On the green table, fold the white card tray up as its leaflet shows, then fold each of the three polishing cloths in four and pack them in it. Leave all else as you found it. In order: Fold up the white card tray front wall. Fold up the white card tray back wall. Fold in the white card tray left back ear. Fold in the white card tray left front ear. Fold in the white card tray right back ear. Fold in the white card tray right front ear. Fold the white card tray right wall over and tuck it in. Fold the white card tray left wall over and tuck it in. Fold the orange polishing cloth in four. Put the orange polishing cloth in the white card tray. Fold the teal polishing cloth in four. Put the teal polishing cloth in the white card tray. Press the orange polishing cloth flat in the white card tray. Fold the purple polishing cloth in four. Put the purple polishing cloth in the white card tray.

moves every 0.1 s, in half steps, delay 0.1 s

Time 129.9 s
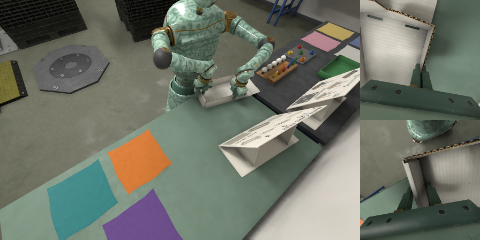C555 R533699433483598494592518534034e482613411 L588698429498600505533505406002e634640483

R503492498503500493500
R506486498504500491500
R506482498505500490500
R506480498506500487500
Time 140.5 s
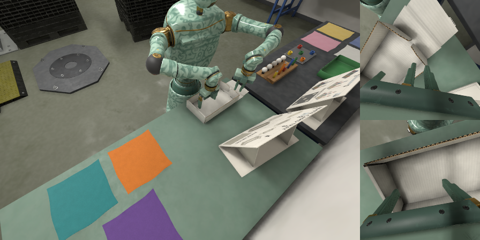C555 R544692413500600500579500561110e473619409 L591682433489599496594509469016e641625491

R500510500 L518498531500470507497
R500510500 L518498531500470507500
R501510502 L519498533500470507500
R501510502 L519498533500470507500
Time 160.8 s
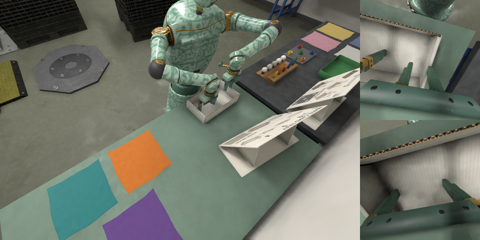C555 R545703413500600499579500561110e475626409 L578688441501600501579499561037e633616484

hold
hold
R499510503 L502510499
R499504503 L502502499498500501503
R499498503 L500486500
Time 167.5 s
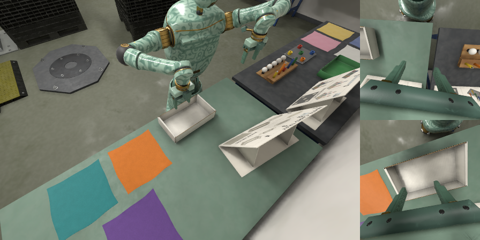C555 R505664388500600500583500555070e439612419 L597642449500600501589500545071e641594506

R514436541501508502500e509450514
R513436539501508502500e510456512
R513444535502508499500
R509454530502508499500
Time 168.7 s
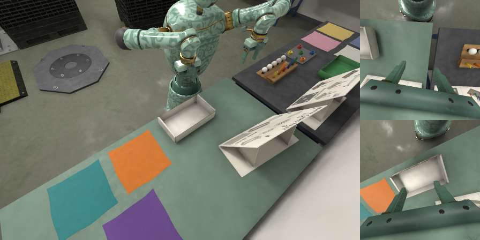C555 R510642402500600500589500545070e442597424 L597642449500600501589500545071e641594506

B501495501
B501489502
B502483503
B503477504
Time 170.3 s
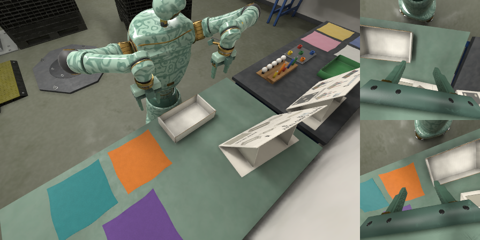C555 R466642364499600500586500552070e399597383 L549642417500600501586500552071e592594479

B508432511
B508431511
B508431511
B508433511
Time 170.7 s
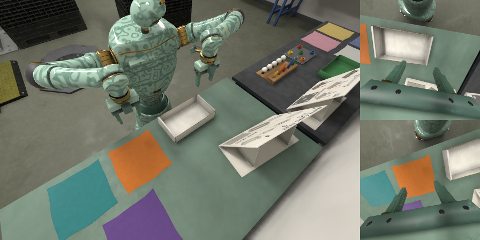C555 R447642346500600500584500555070e379597363 L529642402500600501584500555071e568594465

B508433511
B507436510
B507437510
B507441510
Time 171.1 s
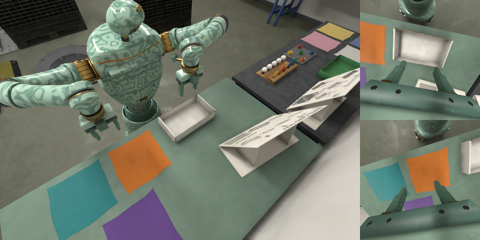C555 R429642328500600500582500557070e361597342 L509642386500600501582500557071e546594451

B507442510
B506447508
B505452507
B505456507
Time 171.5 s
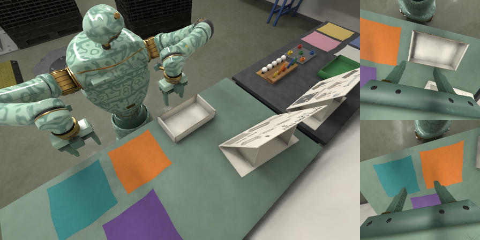C555 R415642312500600501580500559070e346597324 L493642372500600501580500559071e528594438

B504461507
B504466506
B503471504
B502477503
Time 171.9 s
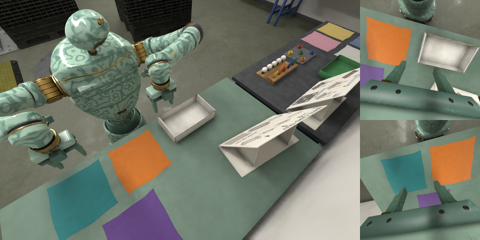C555 R406641301500600500579500561070e335597311 L482642363500600501579500561071e516594428

B502483503
B502489502
hold
hold
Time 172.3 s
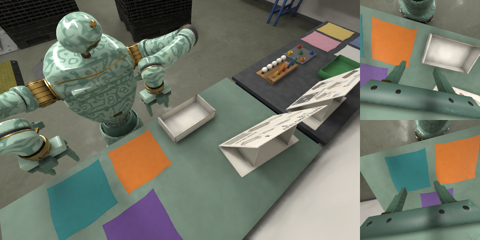C555 R402642296500600500579500562070e331597305 L478642359500600501579500562071e510594424

hold
hold
hold
R504504502500494500500 L499504498500506500500
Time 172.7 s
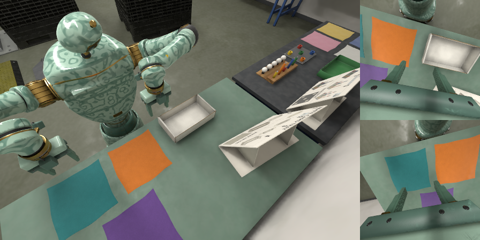C555 R402642297500600500579500562070e331597305 L478642359500600501579500562071e510594424

R509508506500488500500 L496510498500512500500
R513516509500480500500 L496516493500520500500
R516522511500474500497 L494520490500528500497
R517526513500468500500 L493524488500532500500
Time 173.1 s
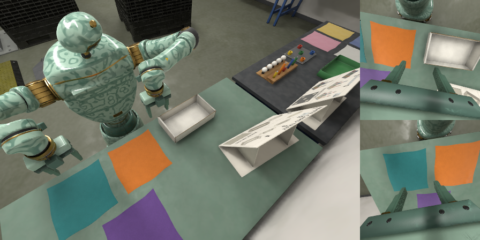C555 R404644298499600500571500570070e332598304 L478644358500600501585500552071e511596422

R520526513499466498500 L491528489500534500500
R521528515499466498500 L490528488500536500500
R521528515500466500500 L491528486500536500500
R522528512500464500500 L493528488498534501500
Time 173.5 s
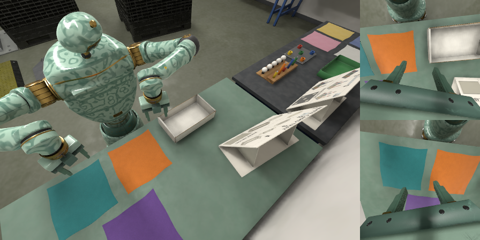C555 R409650301499600500551500586067e336602302 L476650355500600501596500528068e512601418

R523528514502464499500 L493530488497534499497
R521528515502464499500 L490530488499536498497
R520528513499464498497 L490528488500536500500
R522528512499466498500 L493528488500536500500
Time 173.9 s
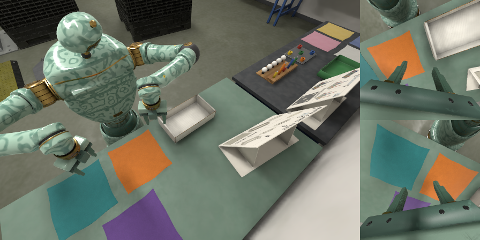C555 R414657303499600500526500596067e341606299 L474657353500600501600500502065e512608414

R523528514500466500500 L493528488500536500500
R521528515500464500500 L491528486500536500500
R521528515499464498500 L491528486500534500500e500544481
R521528515501466497500 L491530489500534500500e499542484
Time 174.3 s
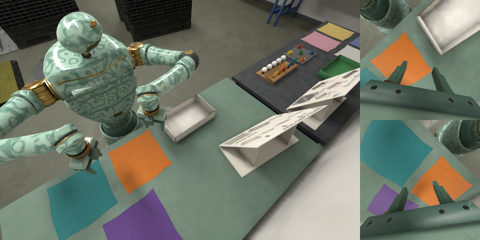C555 R419663306499600500499500600064e346611298 L472663350500600501597500475065e512615410

R523528514502466499497 L493530488498536501497
R522528512500464500497 L491528486498536501500
R520530513499464498500 L493528488499536498500
R521528515499464498500 L491528486499536498500
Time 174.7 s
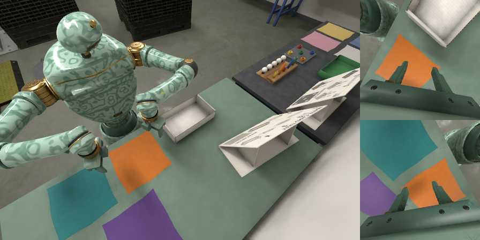C555 R424670309500600500473500596061e351616296 L471670347500600500587501450062e511623406

R521528515500464500500 L490528488500536500500
R522528512500466500500 L491530489500536500500
R522532512500466500500 L493532488500534500500
R516544511499472498500 L492544491500526500500
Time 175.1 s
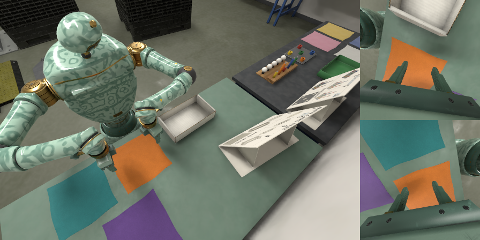C555 R428676312500600500449500586061e357622296 L469676344500600500570500428062e510631403

R513554509499482498500 L493554493498518501500e492556495
R509558506 L494558494497510499500e492558498
R506556506500498500500 L496556498
R502544503 L497546499500500500500
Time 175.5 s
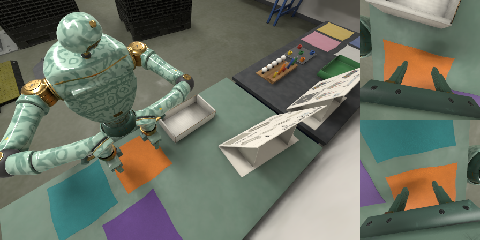C555 R431688313500600500439500579061e360630296 L468688342500600500561500420062e508641402

R499532503 L497532499
R498516501 L498516501
hold
hold
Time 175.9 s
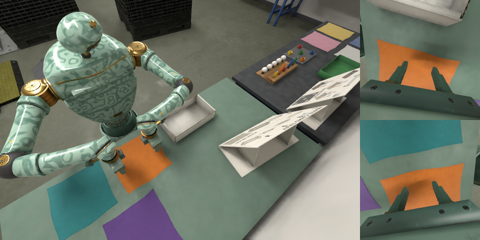C555 R431694314500600500439500579061e361635296 L467694342500600500561500421062e507647402

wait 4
L498498501
hold
hold
hold
R501506502 L498506501
R499514503 L498514501
R499522503 L498522501
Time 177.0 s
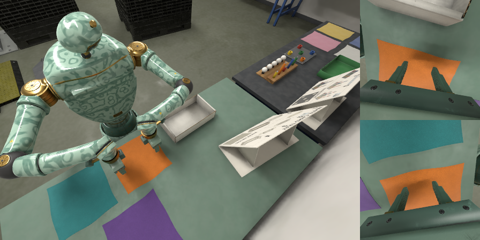C555 R431695314500600500439500579061e361635296 L467695342500600500561500421062e507647402

R497528502 L498528501
R497530502 L501528502
R498526504 L499526503
R499520503 L498520501
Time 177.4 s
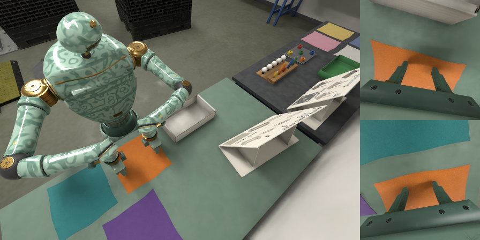C555 R431701314500600500439500579061e361639296 L467701342500600500561500421062e506651403

R498514501 L498514501
L500506500
hold
R499500503500500500497
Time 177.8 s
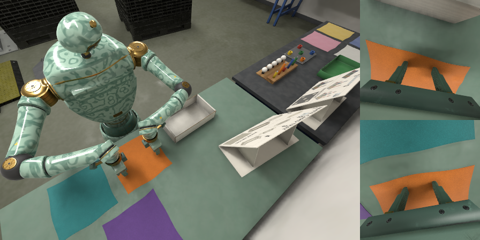C555 R431704314500600500439500579061e361641296 L467703342500600500561500421061e506653403

L500500500500500500497
hold
hold
L499498503
hold
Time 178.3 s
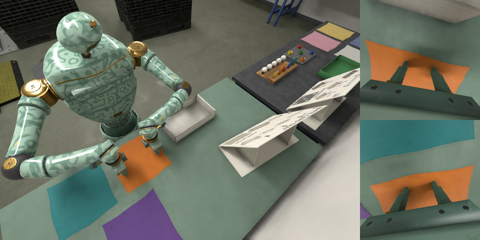C555 R431704314500600500439500579058e361641296 L467704342500600500561500421059e506654403

hold
R500500500500500500503 L500500500500500500503
hold
L498502501
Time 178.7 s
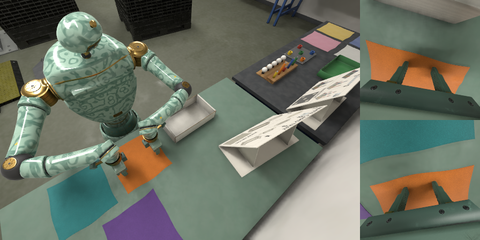C555 R431704314500600500439500579061e361641296 L467704342500600500561500421058e506654403

R498502501500500500497 L498504501
R498504501 L500506500500500500497
hold
hold
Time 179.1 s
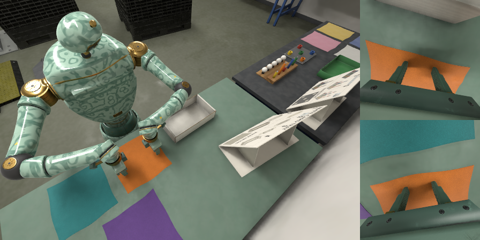C555 R431704314500600500439500579058e361641296 L467704342500600500561500421058e506654403

R500506500
hold
R498504501500500500503
hold
L498504501500500500503
hold
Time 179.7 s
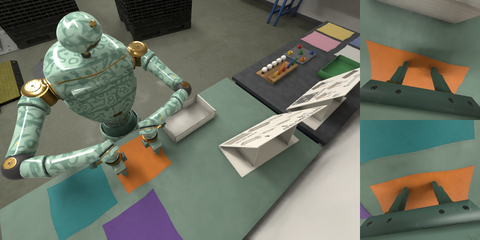C555 R431704314500600500439500579061e361641296 L467704342500600500561500421058e506654403

hold
L500504500500500500497
hold
hold
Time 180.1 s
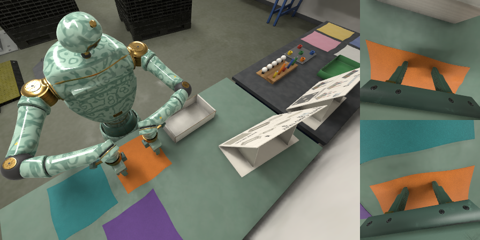C555 R431704314500600500439500579061e361641296 L467704342500600500561500421059e506654403

R500504500502500499490 L498504501500500500493
R500506500502500499490
R500504500500500500500 L500506500
R500504500500500500503 L500506500500500500503
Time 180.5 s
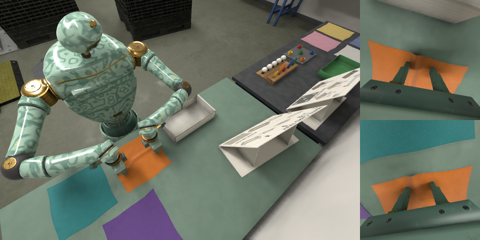C555 R431704314500600500439500579051e360642296 L467704342500600500561500421051e506654403

R500506500500500500495 L500506500500500500495
R497504499500500500490
hold
R500504500500500500504 L501504502
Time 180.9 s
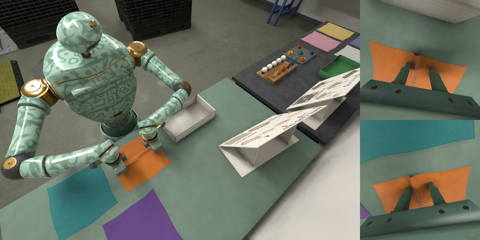C555 R431704314500600500439500579044e361642296 L467704342500600500561500421047e506654403

R500506500
hold
R500504500500500500490 L500506500500500500493
R500504500500500500490
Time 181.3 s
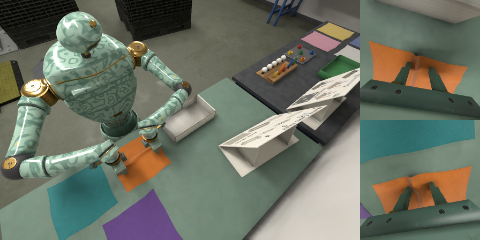C555 R431704314500600500439500579048e361642296 L467704342500600500561500421046e506654403

R499504498500500500504
hold
R500506500
hold
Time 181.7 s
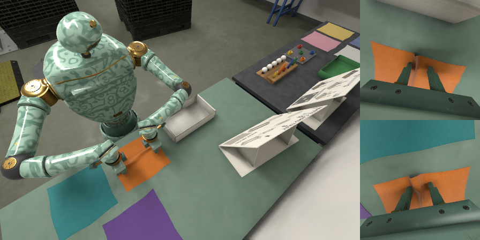C555 R431704314500600500439500579042e361641296 L467704342500600500561500421040e506654403

R500504500500500500490 L500504500500500500494
R500504500500500500490
R498506501500500500494 L500506500
R498506501500500500504
